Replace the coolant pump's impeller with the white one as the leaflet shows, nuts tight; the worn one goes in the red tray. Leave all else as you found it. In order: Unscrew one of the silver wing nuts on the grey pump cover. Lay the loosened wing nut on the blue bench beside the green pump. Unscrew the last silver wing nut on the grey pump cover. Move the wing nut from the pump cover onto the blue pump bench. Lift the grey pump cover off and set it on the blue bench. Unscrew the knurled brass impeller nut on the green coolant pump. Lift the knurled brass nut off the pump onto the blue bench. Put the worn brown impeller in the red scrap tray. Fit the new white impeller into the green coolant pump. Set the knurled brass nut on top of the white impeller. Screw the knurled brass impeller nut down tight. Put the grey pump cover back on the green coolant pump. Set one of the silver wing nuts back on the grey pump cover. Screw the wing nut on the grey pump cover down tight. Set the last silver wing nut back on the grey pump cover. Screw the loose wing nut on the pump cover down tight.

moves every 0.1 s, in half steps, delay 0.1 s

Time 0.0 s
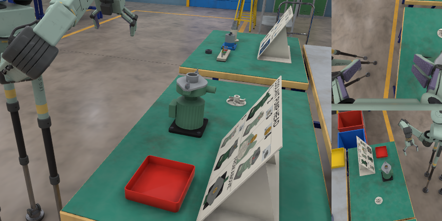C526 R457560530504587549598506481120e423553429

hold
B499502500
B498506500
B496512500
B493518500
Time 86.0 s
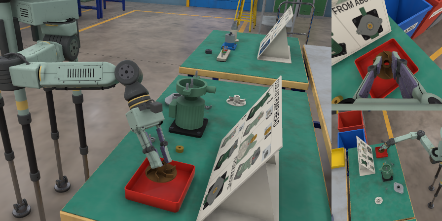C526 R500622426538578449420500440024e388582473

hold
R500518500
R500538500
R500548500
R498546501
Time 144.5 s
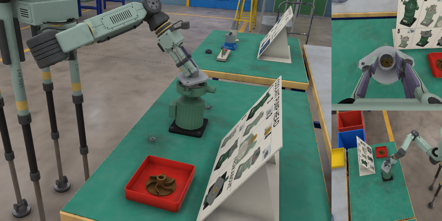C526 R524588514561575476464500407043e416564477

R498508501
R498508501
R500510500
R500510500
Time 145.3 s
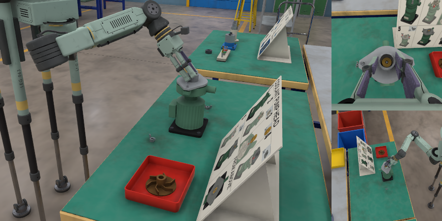C526 R524592514562575476464500407043e415566476

hold
R500500500500500500500
hold
hold
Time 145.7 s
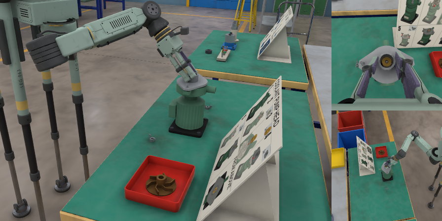C526 R524592514562575476464500407043e415567476

hold
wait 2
R500500500500500500521
hold
hold
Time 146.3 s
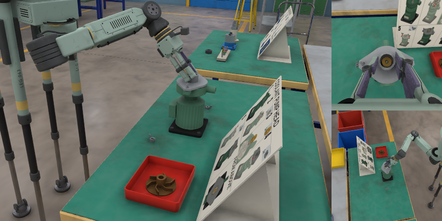C526 R524592514562575476464500407045e415567476

hold
R500500500
hold
hold
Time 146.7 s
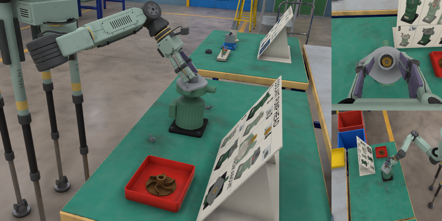C526 R524592514562575476464500407064e415567476

hold
R500478500
R504454505501498502479
R518436524
R534432550503498500500
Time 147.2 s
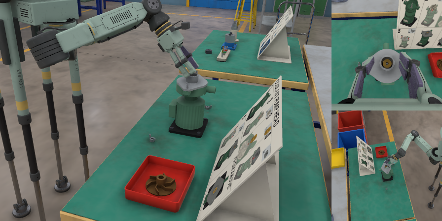C526 R525586514561576477465500406064e416564477

R551450580504498499500
R562478597507496496500
R566518601507494496500
R564550595507494496500
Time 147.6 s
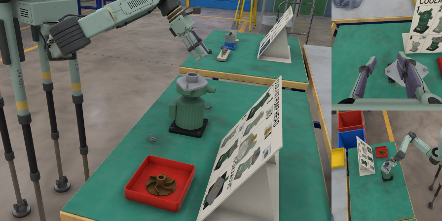C526 R536578532562576482467504406049e431556484

R553582583508494501500
R541602568510494509500
R524602545510496528500
R514596530510496546500
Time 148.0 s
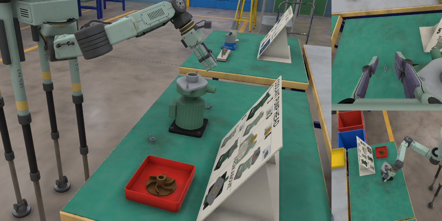C526 R547595548559580489470509405043e446561490

R507586518510496556500
R503580513510498559500e568536553
R499578508508498556500
R498578507508498550500
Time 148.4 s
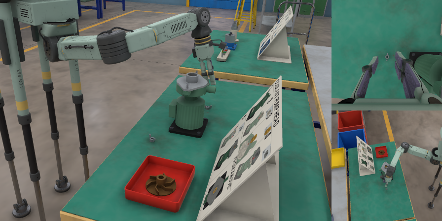C526 R548613551522597497469504405043e460568500

R498572504505500535500
R500560503503500519500
R498538501499500508500
R500520500
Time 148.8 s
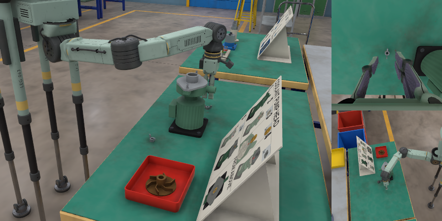C526 R548627552500600500470500405043e469575508

hold
R500502500
hold
hold
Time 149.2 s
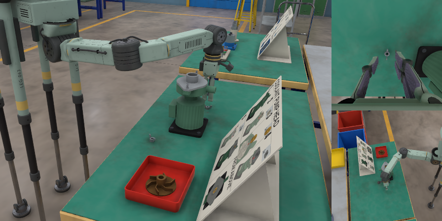C526 R548629552499600500469500405043e470576509

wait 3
R499520498500506500500
R500542497502512499500
R500554497500512500500
R500550500500506500500
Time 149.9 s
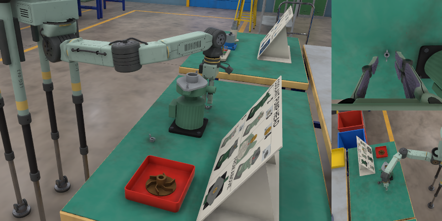C526 R548633552500600500466500406043e469578508

R500534503
R500520500
hold
hold
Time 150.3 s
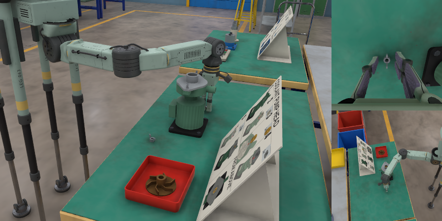C526 R548641552500600500463500407043e469582507

R500500500500500500465
hold
hold
hold
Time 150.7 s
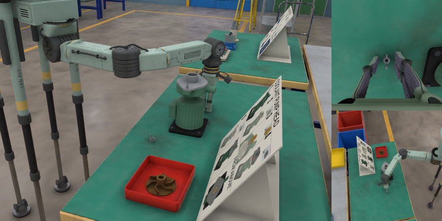C526 R548641552500600500463500407038e469582507

hold
hold
hold
hold
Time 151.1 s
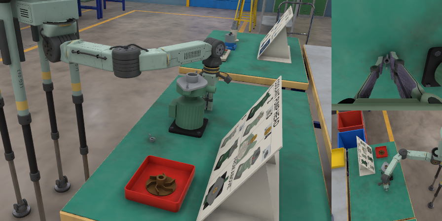C526 R548641552500600500463500407015e469582507

hold
hold
hold
hold
R500476500
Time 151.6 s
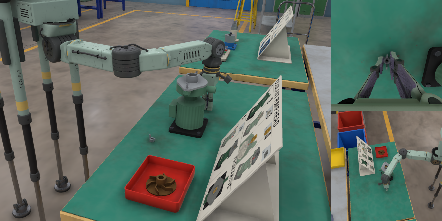C526 R548641552500600500463500407014e469582507

R500450500500492500500
R497420497500464500500
R495400494500432500500
R494392489500412500500
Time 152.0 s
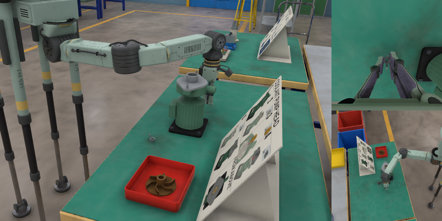C526 R548632552500600500473500404014e469578508

R491398486500404500500
R487406482500404500500e486450499
R482404476500402500500e482442497
R479406471500402500500e479448494
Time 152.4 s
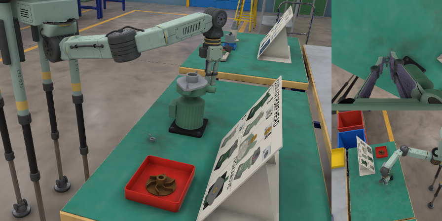C526 R546610549500600500539500408014e467567508

R475412466500404500500e480462491
R469418456498402501500
R463428450498404501500
R457454439500412500500e453470466
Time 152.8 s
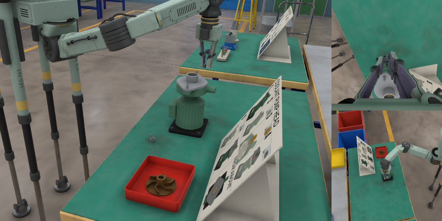C526 R540590542500600500590500457014e462558505

R455484436500424500500e449482457
R467514454500452503500
R486538480500478503500
R496546495498492501500
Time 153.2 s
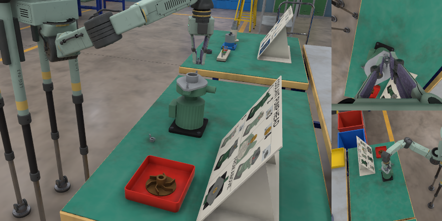C526 R531585530501600500600499508014e452555498

R499538498500498500500
R500524500
R501516502
R500508500
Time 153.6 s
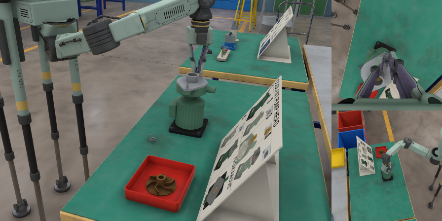C526 R531593529500600500599500512014e451559495

hold
hold
R500504500500524500500
R500504500500548500500
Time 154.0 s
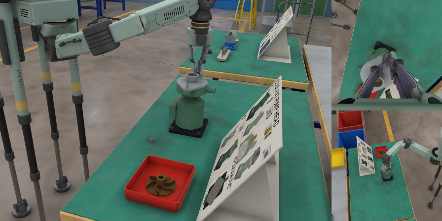C526 R531594529500600500599500510014e452559495

R500504500500568500500
R502504499500580500500
R502504499500584500500
R502504499500586500500
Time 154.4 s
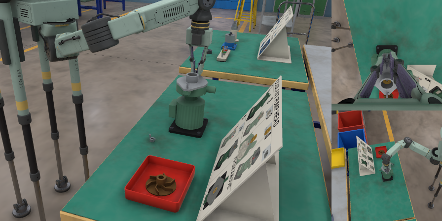C526 R531594529500600500592500461014e451557495

R502504499500586500500
R502504499500580500528
R502504499500540500500
R500502500500496500500
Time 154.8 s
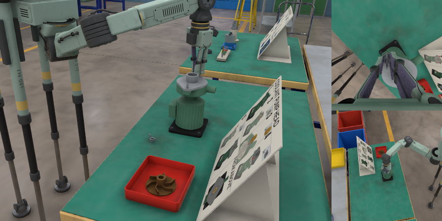C526 R531594529500600500557500418018e450554496

R500498500500464500500
R500496500500450500500
R500498500500442500500
R500498500500446500500
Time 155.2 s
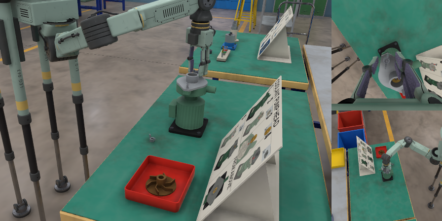C526 R531594529500600500576500435042e450555496

R501498502500466500500
hold
R500500500
hold
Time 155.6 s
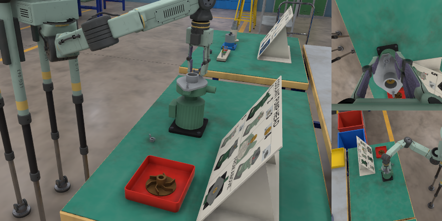C526 R531594529500600500588500453042e451556496

hold
R519500513500494500500
R538500523500486500500
R545502520500482500500
R544502503499484498500
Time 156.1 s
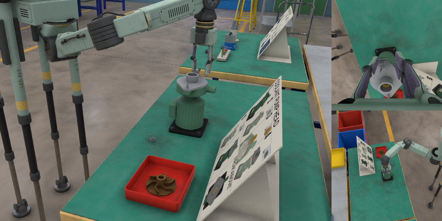C526 R536594532499600500591501458042e454556499

R537500482499484498500
R528500469500484500500
R511500460502484499500
R494502458500484497500
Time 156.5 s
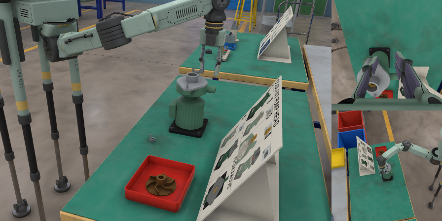C526 R543594528499600500595501469043e460557504

R476500462499484498500
R465500474499484498500
R459500495500484500500
R459500513500484500500
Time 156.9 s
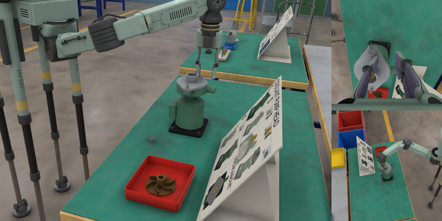C526 R538594522501600500598499481042e455558498

R467500532498482501500
R480500545501482502500
R498500551501484502500
R514500548501484502500
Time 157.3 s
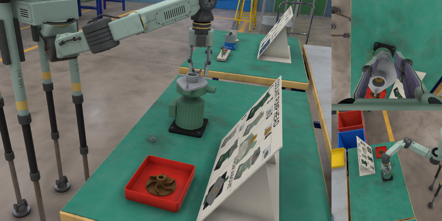C526 R532594529500600500600500493042e451558495

R529500538500484500500
R538500521500484500500
R541500502500484500500
R540500485500484500500
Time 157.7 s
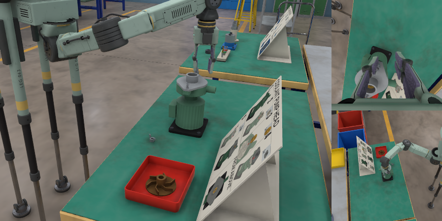C526 R538594535500600500600500505043e457558501

R530502470500484500500
R514502460499484498500
R494502455499484498500
R478500461500484500500
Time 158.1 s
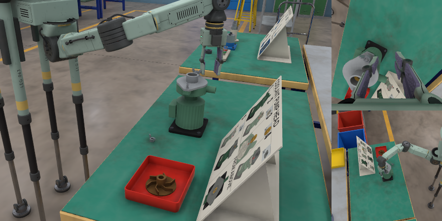C526 R543594529500600500599500517042e461559504

R465500480500484500500
R456500495500484500500
R456500513500484500500
R463500531500484500500e479492484
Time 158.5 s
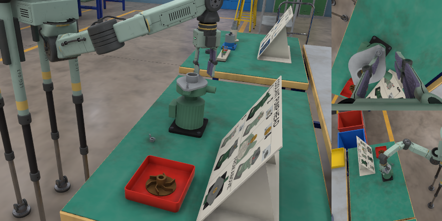C526 R536594525500600500596500529042e455559498

R477500545501484502500e490478500
R491500552501484502500e506480513
R508500548501484502500
R526500538500484500500
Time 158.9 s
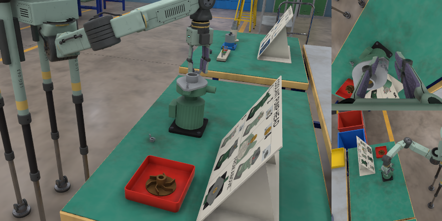C526 R532594535500600500592500540043e452556497

R538500521500484500500
R544500505500482500500
R540502485502482499500
R528502469500484500500
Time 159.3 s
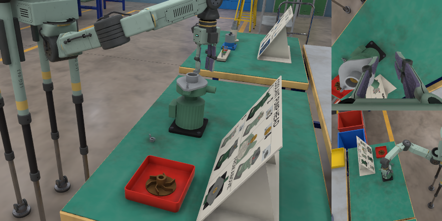C526 R540594538500600500586500551043e459557503

R512500459500486500500
R497500459500484500500
R479500465499484498500
R464500475499484498500
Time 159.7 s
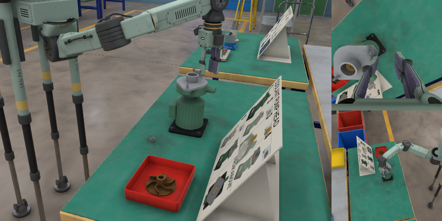C526 R541595530499600500580500561042e459558503

R454500491500484500500
R452500511500484500500
R460500530500482500500
R471500540501484502500
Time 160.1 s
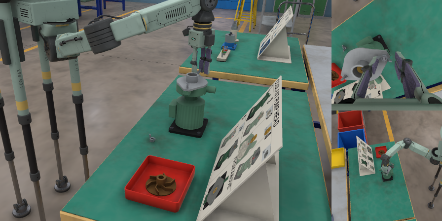C526 R532595530501600500572499570042e452558496

R489500546501484502500
R507500546501484502500
R525500536500484500500
R536500525500484500500
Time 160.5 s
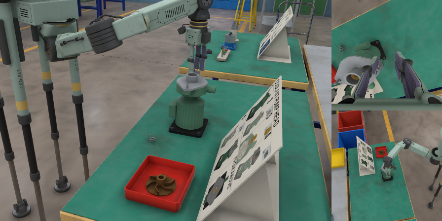C526 R531595539500600500563500578043e453558497

R542500504500484500500
R540502485500484500500
R528502469500484500500
R516502460499482498500
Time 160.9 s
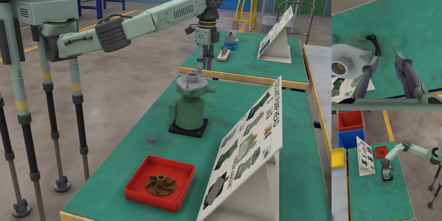C526 R539595539500600500553500585042e459559503

R497500459499484498500
R478500461499484498500
R463500474500484500500
R453500490500484500500
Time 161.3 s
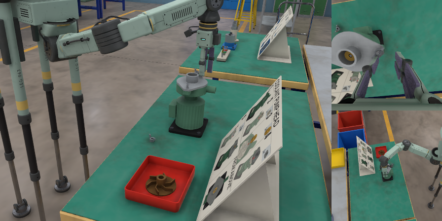C526 R537595530500600500542500591042e457559500

R451500510500484500500e461488472
R458500519500482500500e469476484
R487500503501474502500e487482497
R514500483501470502500e507500505
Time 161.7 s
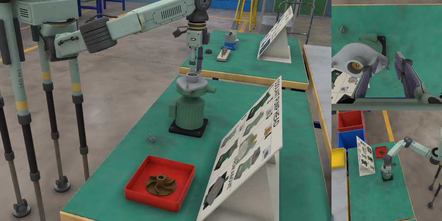C526 R528595532501600500530500595042e449557494

R519500479500480503500
R508500491500492500500
R500500500
R500500500500500500500
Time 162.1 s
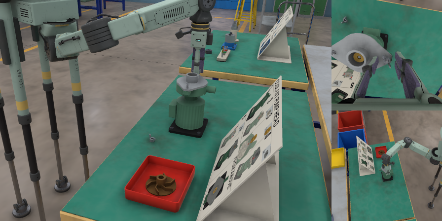C526 R531595529500600500518500598042e451557495

hold
hold
R498500501500474500464
R498500501500452500500
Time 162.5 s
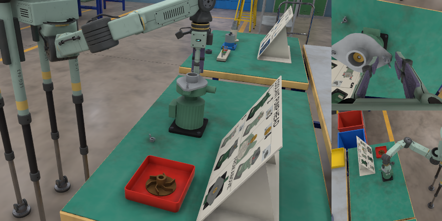C526 R531595529500600500516500599042e451557495

R500500500500462500500
hold
hold
R500500500500504500500
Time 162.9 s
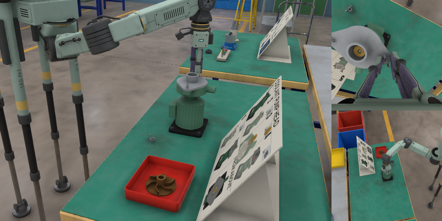C526 R531595529500600500494500600017e451559495

R501500502500522500500
R501500502500546500500
R501500502500574500500
R501500502500594500500
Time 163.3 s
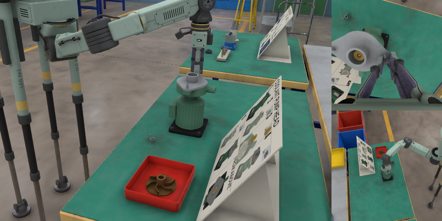C526 R531595529500600500517500599015e451558495

R501500502500602500500
R501500502500602500500
R501500502500602500500
R501500502500604500500
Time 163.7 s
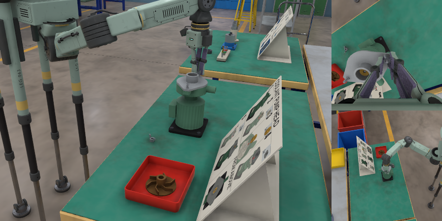C526 R531595529500600500578500562014e450554496

R501500502500604500500
R501500502500604500500
R501500502500602500500
R500500500500604500500e497492503
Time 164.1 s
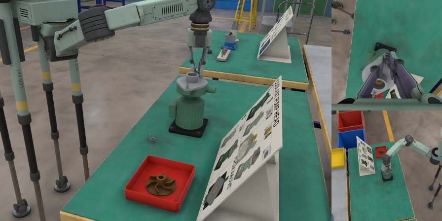C526 R531595529500600500600500491014e448550497

R500500500500602500500
R500500500500598500500e500492503
R500500500500562500500
R500500500500526500500
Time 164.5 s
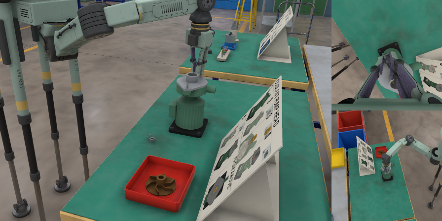C526 R531595529500600500572500430014e447548497

hold
hold
R500500500499504498528
hold
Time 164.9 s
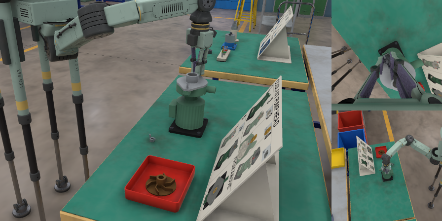C526 R531595529500600500569501427015e448548497

hold
hold
R500500500500500500500
hold
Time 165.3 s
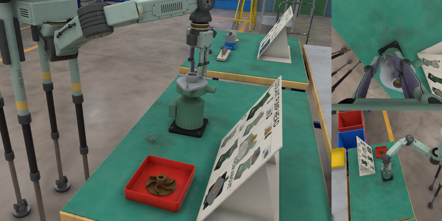C526 R531595529500600500567500426041e447548497

hold
hold
R500478500
R497456497499502498500
R485436482497508490500e474490488
